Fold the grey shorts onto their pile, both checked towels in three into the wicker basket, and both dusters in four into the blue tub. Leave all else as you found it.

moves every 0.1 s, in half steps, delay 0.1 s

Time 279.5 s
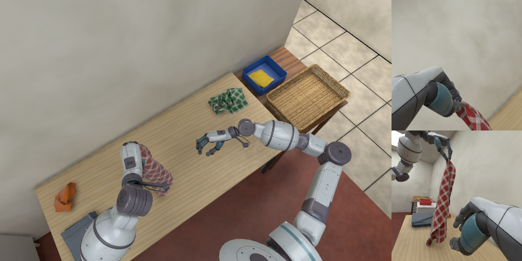C564 R495804362449575459415450515027t521534653i530581654m506582654e653787349 L430719329483587547529550419000t521452654i528434655m508441654e388750207

B500523500
B500521500
B500519500
B500518500
B500516500
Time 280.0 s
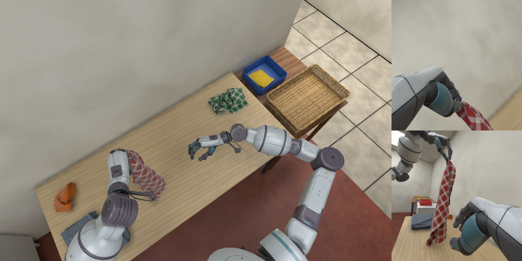C564 R486804355449575459415450515027t521534653i530581654m506582654e643787343 L420719323483587547529550419000t521452654i528434655m508441654e379750200

B500514500
B500512500
B500510500
B500509500
B500507500
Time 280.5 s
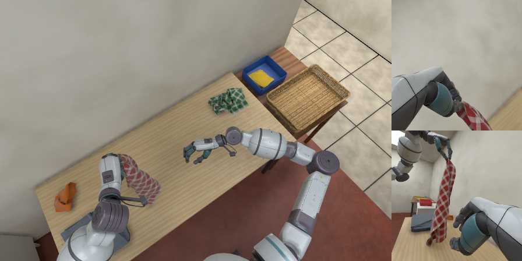C564 R480804351449575459415450515027t521534653i530581654m506582654e637787339 L415719318483587547529550419000t521452654i528434655m508441654e373750196

B500505500
hold
hold
hold
hold
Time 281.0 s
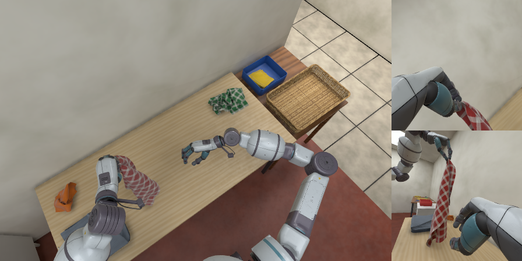C564 R478804350449575459415450515027t521534653i530581654m506582654e635787337 L413719317483587547529550419000t521452654i528434655m508441654e371750195

hold
hold
hold
hold
hold
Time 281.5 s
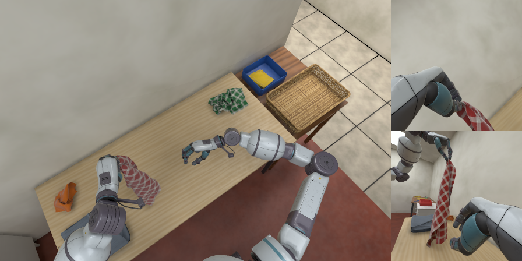C564 R478804350449575459415450515027t521534653i530581654m506582654e635787337 L413719317483587547529550419000t521452654i528434655m508441654e371750195

hold
hold
hold
hold
hold
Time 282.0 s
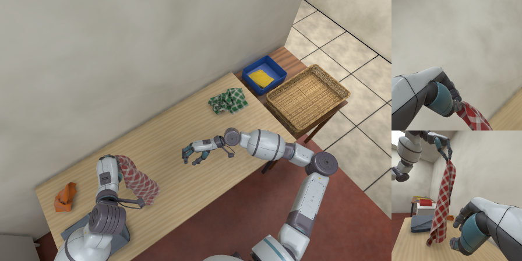C564 R478804350449575459415450515027t521534653i530581654m506582654e635787337 L413719317483587547529550419000t521452654i528434655m508441654e371750195

hold
hold
hold
hold
hold
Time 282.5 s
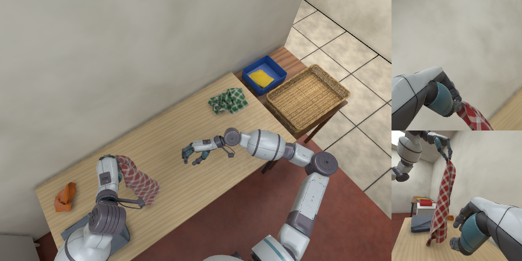C564 R478804350449575459415450515027t521534653i530581654m506582654e635787337 L413719317483587547529550419000t521452654i528434655m508441654e371750195

hold
hold
hold
hold
hold
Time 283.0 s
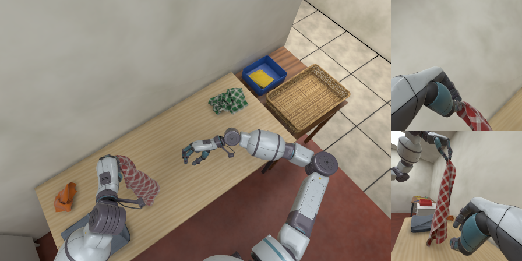C564 R478804350449575459415450515027t521534653i530581654m506582654e635787337 L413719317483587547529550419000t521452654i528434655m508441654e371750195

hold
hold
hold
hold
R496496501496504499500 L500500502500502500500
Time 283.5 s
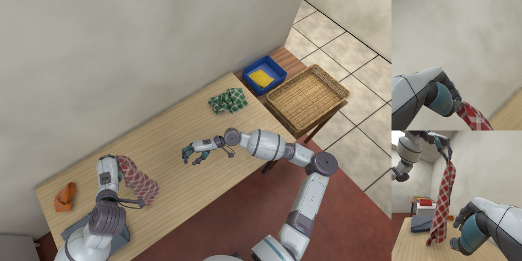C564 R478804350449575459415450515027t521534653i530581654m506582654e635787337 L413719317483587547529550419000t521452654i528434655m508441654e371750195

R490490503492506499500 L499500504500506500500
R484486504488510498500 L499500504500510500500
R481484507483514496500 L497498507500514500500
R477482506481516495500 L497498509500516500500
R477480508479518495500 L497498509500516498500
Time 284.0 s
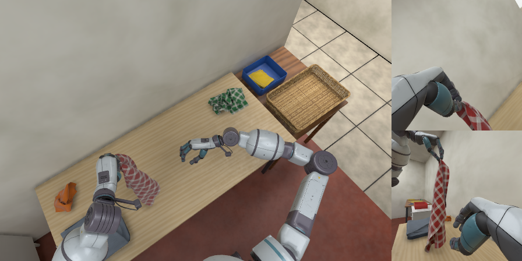C564 R475801351446572455416454527027t521534653i530581654m506582654e634786338 L413719319486587548523550416000t521452654i528434655m508441654e371751195

R477480506479520495500 L497500509500516498500
R477480506479520497500 L497500509500516500500
R477480506479518497500 L497498509500516500500
R477482506479518495500 L497498509500516500500
R474482504479518495500e489462506 L498500510500516500500
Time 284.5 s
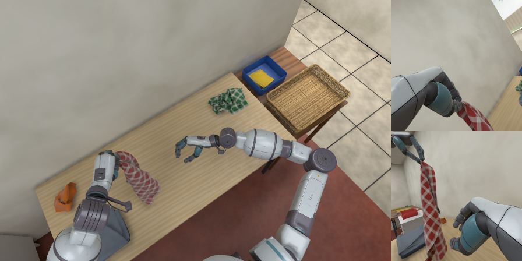C564 R468795353441564451420465549027t521534653i530581654m506582654e632781340 L413719321494587549510549414000t521452654i528434655m508441654e370754195

R474484502479518497500 L498500510498516500500
R476484502480520499500 L497498509500516498500
R476488502480520501500 L497502509500516498500
R476486502483522505500 L497500509500516500500
R476488500483522505500 L500498510500516500500
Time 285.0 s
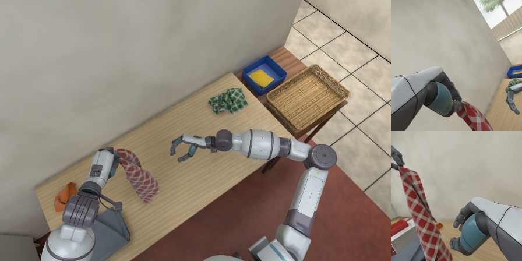C564 R461791354433555450430477568027t521534653i530581654m506582654e628772341 L412719324501587549497549413000t521452654i528434655m508441654e370757197

R479488497484518504500 L499498508500514500500
R484490498486514504500 L499498506498512500500
R486492500488514504500 L499500506498510500500
R482492499486514504500 L499500508500512500500
R479492497484518504500 L497500509500514500500
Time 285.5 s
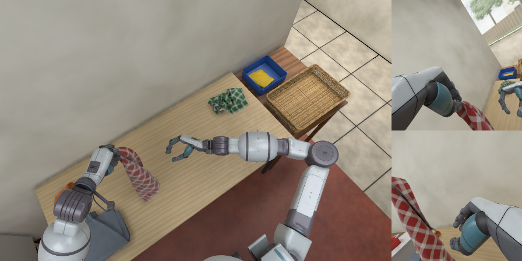C564 R455788353424546454442483580027t521534653i530581654m506582654e626762341 L412719326507588547487548413000t521452654i528434655m508441654e370759200

R476492500483520505500 L495500509500514500500
R476490500483522507500 L498500510500516498500e502504514
R475488498483520507500 L500498510498516498500e505498517
R477490497483520507500e474534512 L499498508498514500500
R479492495484516504500e479524511 L499500506500512500500
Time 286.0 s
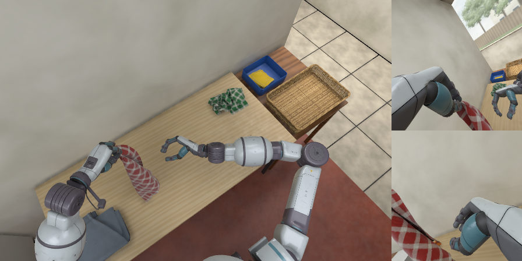C564 R449785353415536462458495591027t521534653i530581654m506582654e621774345 L412719328514588545475547415000t521452654i529434655m508441654e371760204

R483490496488512504500e483520509 L499496504500510500500
R491500497492508503500e486514504 L499502504500506500500
R496500499498504502500e496508503 L500500502
Re496500501
hold
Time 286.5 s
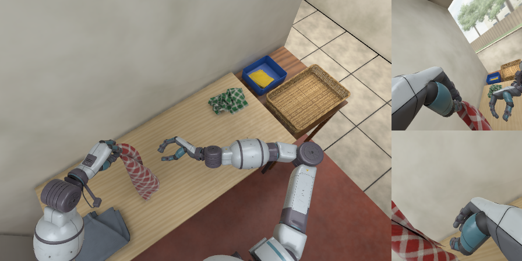C564 R446784353411531467465500594027t521534653i530581654m506582654e617778347 L412719329516588544470547417000t521452654i529434655m508441654e371761206

hold
hold
hold
hold
hold
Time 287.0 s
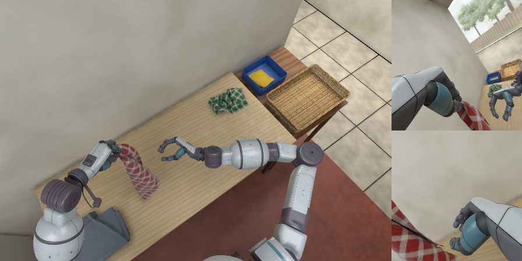C564 R445784353411531467465500594027t521534653i530581654m506582654e617778347 L412719329516588544470547417000t521452654i529434655m508441654e371761206

hold
hold
hold
hold
hold
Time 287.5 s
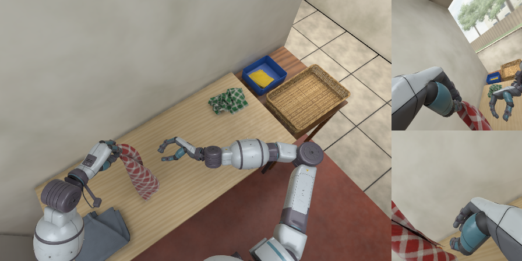C564 R445784353411531467465500594027t521534653i530581654m506582654e617778347 L412719329516588544470547417000t521452654i529434655m508441654e371761206

hold
hold
hold
R496502499500498500500
R489504496500496500500
R483508493500492500500
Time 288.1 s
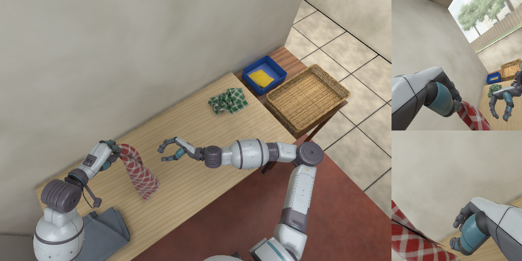C564 R445784352411531466465500594027t521534653i530581654m506582654e617778347 L412719329516588544470547417000t521452654i529434655m508441654e371761206

R476510491500488500500
R474510492500488500500
R472510492500488500500
R472512492500488500500
R471512492500488500500
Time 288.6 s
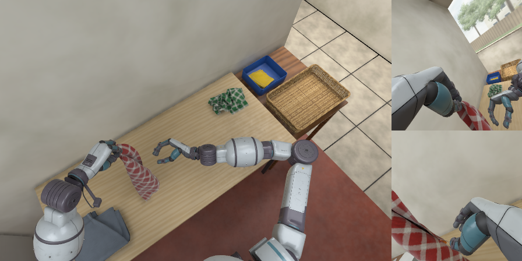C564 R439786350415531457455500589027t521534653i530581654m506582654e612777349 L412719329516588544470547417000t521452654i529434655m508441654e371761206

R471510492500488500500
R471510492500488500500
R471512494
R469512493500496500500
R467512493e467506509
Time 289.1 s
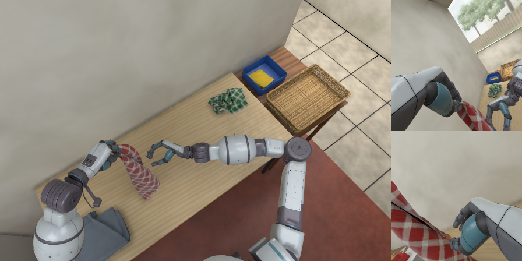C564 R431790347419531450447500585027t521534653i530581654m506582654e604774351 L412719329516588544470547417000t521452654i529434655m508441654e371761206

R467508493
R467508495
R465504495
R467504495
R467502495
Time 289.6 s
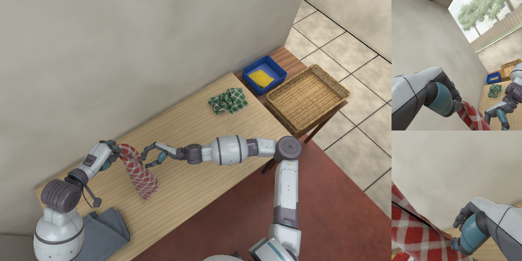C564 R422792346420531449446500584027t521534653i530581654m506582654e595777353 L412718329516588544470547417000t521452654i529434655m508441654e371761206

R473502496 L500500500
R481502497
R492500499
hold
hold
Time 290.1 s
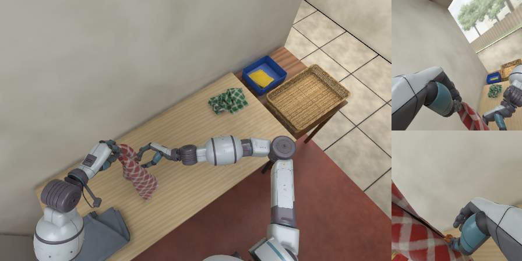C564 R416792345420531449447500584027t521534653i530581654m506582654e589779354 L412719329516588544470547417000t521452654i529434655m508441654e371761206

R500500500
hold
hold
R498500498
R498500498
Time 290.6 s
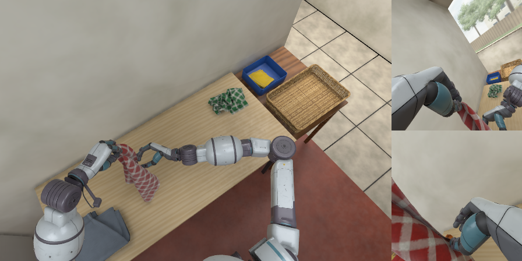C564 R416792345420531449447500585027t521534653i530581654m506582654e589779354 L412719329516588544470547417000t521452654i529434655m508441654e371761206

hold
hold
hold
hold
hold
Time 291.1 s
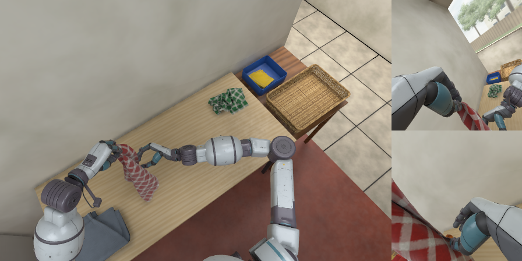C564 R416792345420531449447500585027t521534653i530581654m506582654e588779354 L412719329516588544470547417000t521452654i529434655m508441654e371761206

hold
hold
hold
hold
hold
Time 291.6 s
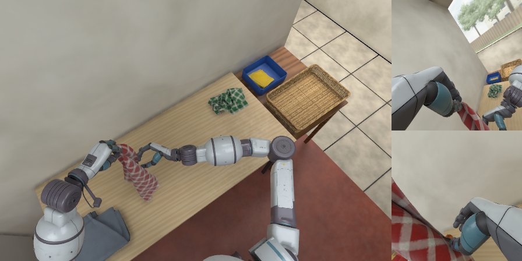C564 R416792345420531449447500585027t521534653i530581654m506582654e588779354 L412719329516588544470547417000t521452654i529434655m508441654e371761206

hold
hold
hold
hold
hold
hold
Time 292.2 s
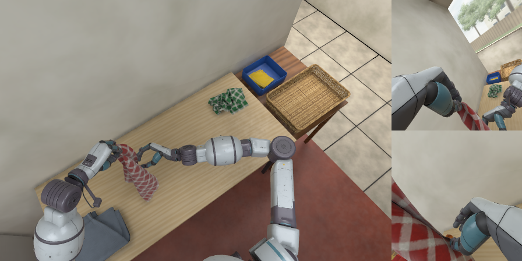C564 R416792345420531449447500585027t521534653i530581654m506582654e588779354 L412719329516588544470547417000t521452654i529434655m508441654e371761206

hold
hold
hold
hold
hold
R504504501
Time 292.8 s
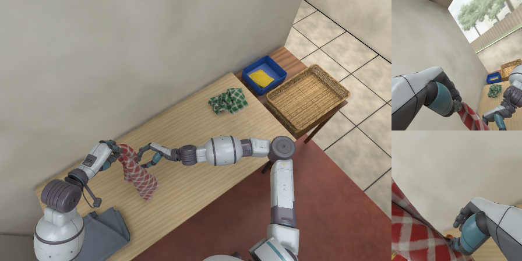C564 R416792345420531449447500585027t521534653i530581654m506582654e588779354 L412719329516588544470547417000t521452654i529434655m508441654e371761206

R507508505498500502500
R511514506497500505500
R513518508497498505500
R513520508497498505500
R511522506497498505500e516520498
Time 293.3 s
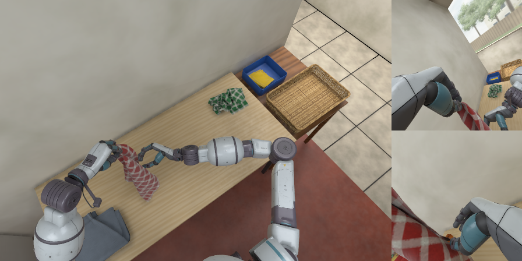C564 R418795347419528448446500584027t521534653i530581654m506582654e591783354 L412719329516588544470547417000t521452654i529434655m508441654e371761206

R507524503497498507500e506530497
R503526504495498507500
R497528505495496507500
R495532505495496507500
R493526505495496507500
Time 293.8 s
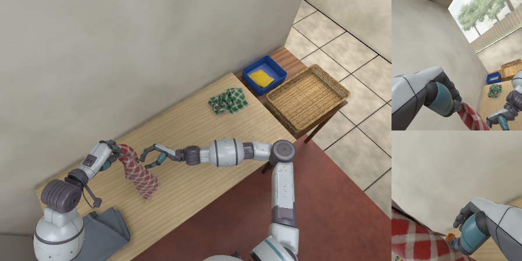C564 R419802348419521445444500583027t521534653i530581654m506582654e592790353 L412719329516588544470547417000t521452654i529434655m508441654e371761206

R493518505
R488508504499498504500
R482504501
R474504500
R470502501
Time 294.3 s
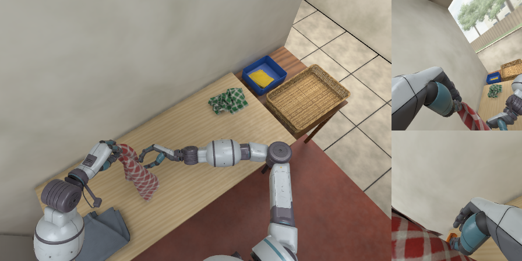C564 R416805348420517443442500582027t521534653i530581654m506582654e589795353 L412718329516588544470547417000t521452654i529434655m508441654e371761206

R469502497
R473500494
R478500491
R486498488
R491498483
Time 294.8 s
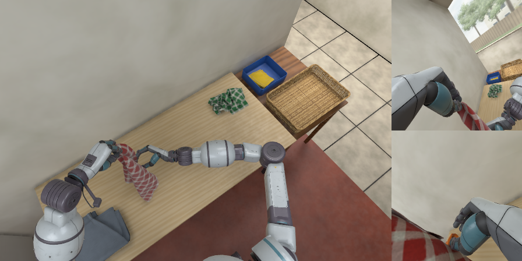C564 R409805347420517443442500582027t521534653i530581654m506582654e582797354 L412719329516588544470547417000t521452654i529434655m508441654e371761206

R497500478
R502500475
R506500475
R507500477e504514497
R506500483e504506499
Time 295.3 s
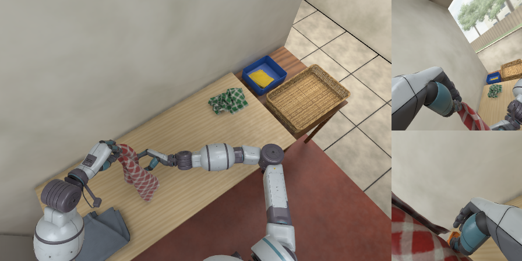C564 R409805341420517443442500582027t521534653i530581654m506582654e582802353 L412719329516588544470547417000t521452654i529434655m508441654e371761206

R503500491
hold
hold
R500500500
hold
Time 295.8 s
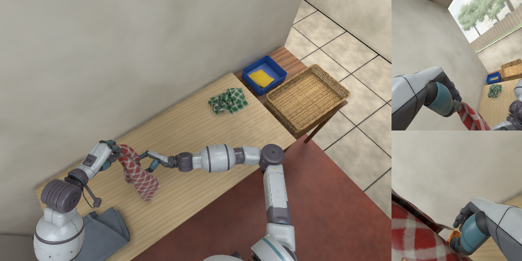C564 R409805339420517443442500582027t521534653i530581654m506582654e582803353 L412719329516588544470547417000t521452654i529434655m508441654e371761206

hold
hold
hold
hold
hold
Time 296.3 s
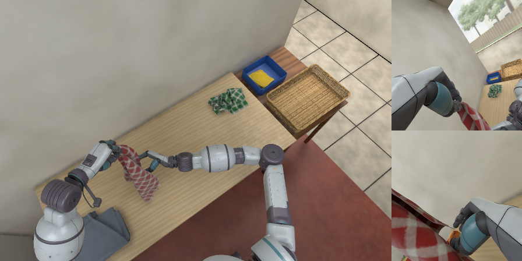C564 R409805339420517443442500582027t521534653i530581654m506582654e582803353 L412719329516588544470547417000t521452654i529434655m508441654e371761206

hold
R502490500
R502480500500500498500
R502472500502500498500
R502468500502500498500
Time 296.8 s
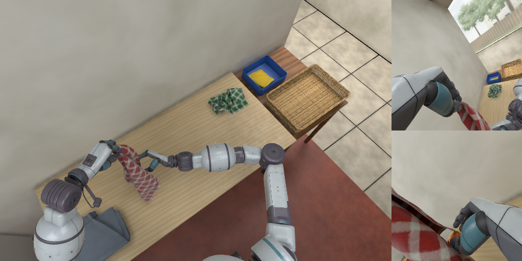C564 R410802340420518443442500582027t521534653i530581654m506582654e582801353 L412719329516588544470547417000t521452654i529434655m508441654e371761206

R502468502502500498500
R502466502502500498500
R502470502502500498500
R502476502502500498500
R502486500
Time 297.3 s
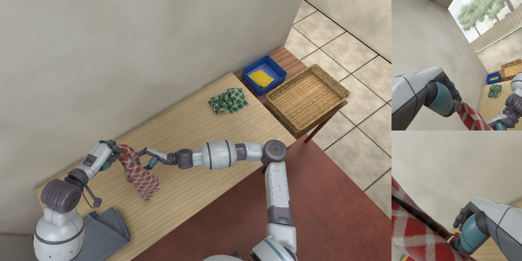C564 R410794340420520444442500582027t521534653i530581654m506582654e583792355 L412719329516588544470547417000t521452654i529434655m508441654e371761206

hold
R500500500
hold
hold
hold
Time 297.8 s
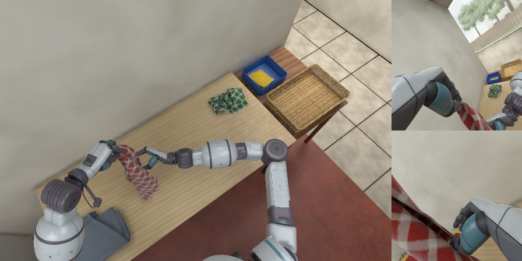C564 R410793340420521444442500582027t521534653i530581654m506582654e583790355 L412719329516588544470547417000t521452654i529434655m508441654e371761206

hold
hold
hold
Rt500503500i500498500m500497500
Rt500504500i500496500m500495500
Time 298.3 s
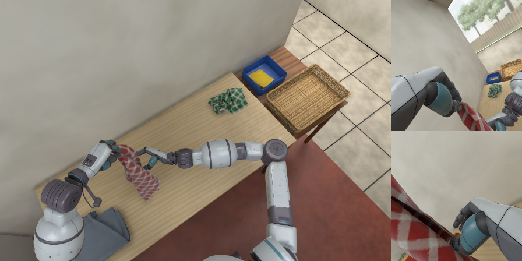C564 R410793340420521444442500582027t521534653i530581654m506582654e583790355 L412719329516588544470547417000t521452654i529434655m508441654e371761206

Rt500504500m500495500
Rt500503500i500496500m500495500
Rt500503500i500496500m500495500
Rt500503500i500496500m500495500
Rt500503500i500496500m500495500
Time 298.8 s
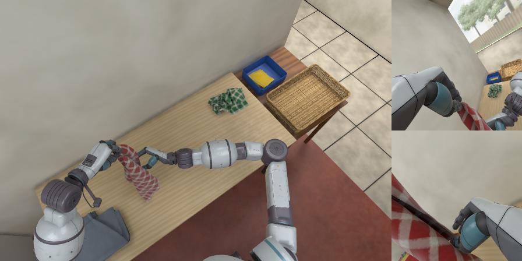C564 R410793340420521444442500582014t522540653i530575654m506574655e583790355 L412719329516588544470547417000t521452654i529434655m508441654e371761206

Rt500503500i500496500m500495500
Rt500503500i500496500m500495500
Rt500504500i500496500m500495500
Ri500495500m500495500
Rt499504500i500495500m500495500
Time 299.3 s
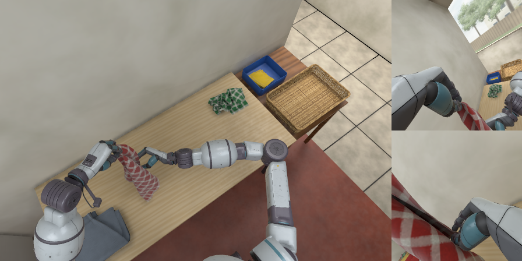C564 R410793340420521444442500582002t522545653i530569655m506566655e583790355 L412719329516588544470547417000t521452654i529434655m508441654e371761206

Rt499504500i500495500m500495500
Ri500495500
Rt500505500i500494499
Rt500506500
Rt501508497i500493497m500497498
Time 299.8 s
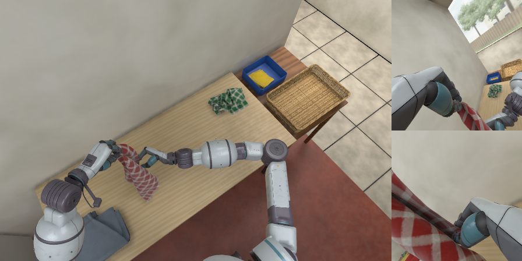C564 R410793340420521444442500582000t521546654i530565656m506561655e583790355 L412719329516588544470547417000t521452654i529434655m508441654e371761206

Rt502523492i499483494m501493496
Rt504535484i498475488m501489493
Rt505539482i497472487m501488493
hold
hold
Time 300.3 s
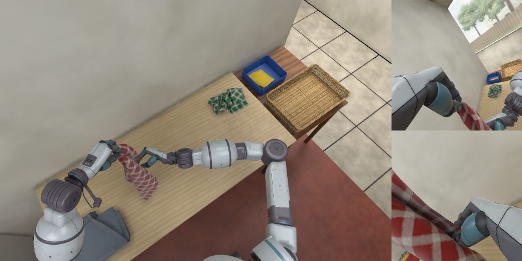C564 R410793340420521444442500582000t521549653i531564655m504559653e583790355 L412719329516588544470547417000t521452654i529434655m508441654e371761206

hold
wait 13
R515500504504500497500 L499502494500498500500
R532498509509500495500 L500504488500494500500
R552494512515498492500e550426496 L501508480500488500500
R565490512521496489500 L502508475500486500500
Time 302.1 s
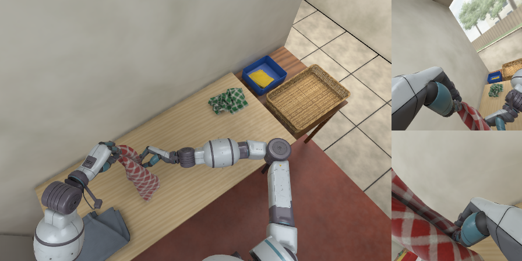C564 R415793341421525444442498582000t520549653i531564655m504559653e586787355 L412719328515588545473547416000t521452654i529434655m508441654e371761205

R573486515524498486500 L499510470500484502500
R575486517524498484500 L499512470498482502500
R575478517526498484500e569400473 L497512470498482500500
R575468515526498486500e564406468 L497512470500482500500
R572462509526498486500e557406463 L497512470500482500500
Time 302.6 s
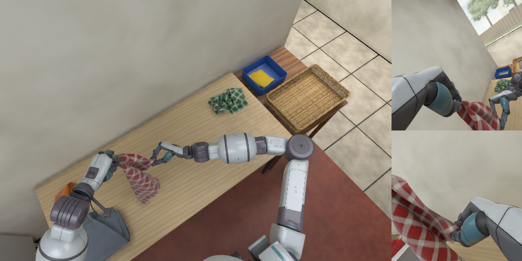C564 R434790345426546451440488579000t520549653i531564655m504559653e603764350 L411723320507588546486547413000t521452654i529434655m508441654e369761195

R568454508526498486500e557424463 L499510470500482500500
R564448506526500484500e558460469 L499510470500482500500
R561444503526500484500e557496477 L500512472500482500500
R557440499526500486500e548510483 L500514472498482500500
R554436498526500488500e542504482 L498514472498482500500
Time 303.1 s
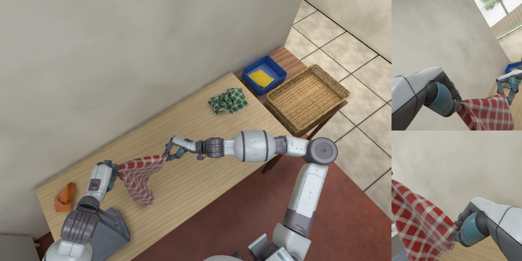C564 R453777348433565464438477575000t520550653i531564655m504558653e619751342 L410726312499588547501547412000t521452654i528434655m508441654e367761186

R548430495526502488500e532502485 L497512470500482500500m499511494
R543426491526504488500e523506490 L497512470500482500500
R536426486525504488500e511500494 L499510470500482500500
R530424485525504488500e504494497 L497512470498482500500
R525422480525504490500e494486499 L498514472498482500500
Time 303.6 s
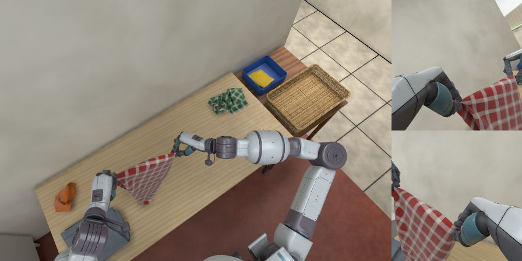C564 R465759346440578483437467571000t520550653i531564655m504558653e627752338 L409729304491588546516547413000t522452654i529434655m509441654e367760178

R521420477525504490500e488484502 L498514472500480500500
R516420475523504490500e479482505 L499512470500480500500
R512422472523506490500e469480509 L499512470498482500500
R508426471521506493500e467472507 L498510474498484500500
R502434471519506493500e465470507 L498512476500484500500
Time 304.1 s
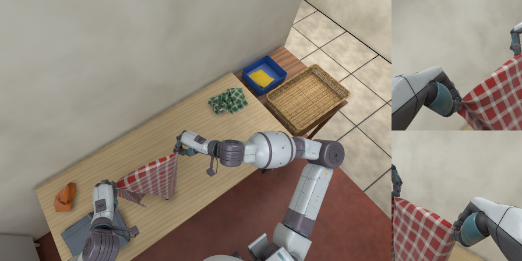C564 R470738340446584503437458565000t520550653i531564655m504558653e623748339 L409732296484588544530547417000t521452654i529434655m509441654e367759173

R498446476515504494500e463476508 L497508480500486500500
R497462480512502496500m503491495e470482505 L498506486498490500500
R498480490506502499500e486490502 L499504494
hold
hold
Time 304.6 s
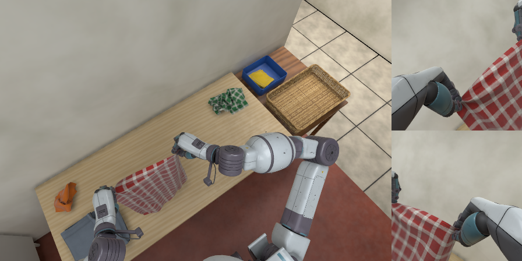C564 R470727336450585514438453563000t521550653i531564655m506559653e616742341 L408734292480589542538546420000t521452654i529434655m509440654e368758171

hold
Rm501490494
hold
hold
Rm503491495
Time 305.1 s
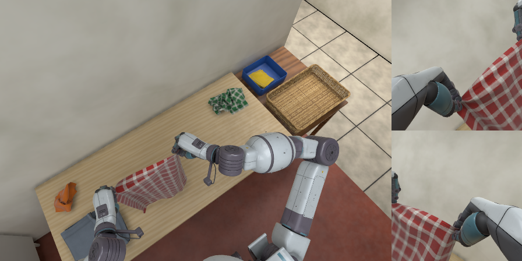C564 R470728336450585514438453563000t520550653i531564655m504558653e616742341 L408734292480589542537546420000t521452654i529434655m509440654e368758171

hold
L500500500502500500500
hold
hold
hold
